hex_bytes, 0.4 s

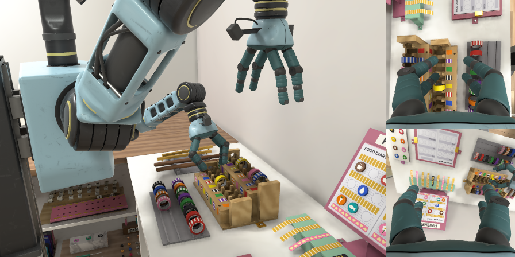R 142 116 603, 0 100 0, -47 0 88, 112, tips 19 -66 131, 19 66 131, -19 66 131, -19 -66 131. L 47 369 827, 26 86 -44, -95 14 -28, 45, tips 19 31 131, 19 -30 131, -19 -31 131, -19 31 131. Base. Camera 532, -1 30 95, 100 3 0

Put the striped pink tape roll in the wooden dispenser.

8028047FF800800800000800800800800800800800800800800800800648C0B8D17B380080C93A800800800800800800800800800800800800800800800
